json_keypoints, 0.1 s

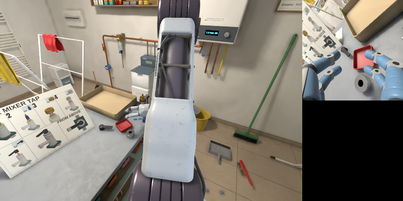R 580 -377 118, 85 12 -52, -27 -74 -61, 48, tips 18 -32 147, 18 32 146, -18 32 146, -18 -33 146. Camera 194 112 643, 38 -73 -57, -89 -46 0
{"arm": {"points": [477.9, -391.3, 179.7, 589.0, -351.9, 138.7, 570.5, -402.4, 96.9], "thumb": [18.4, -32.0, 146.5], "index": [18.4, 32.1, 146.1], "middle": [-18.4, 32.5, 146.1], "ring": [-18.4, -32.7, 146.2]}}

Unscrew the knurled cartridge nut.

{"arm": {"points": [485.6, -430.7, 195.0, 593.4, -378.5, 160.0, 573.1, -416.6, 107.2], "thumb": [18.4, -32.7, 146.4], "index": [18.4, 31.4, 146.6], "middle": [-18.4, 31.4, 146.3], "ring": [-18.4, -31.6, 146.4]}}
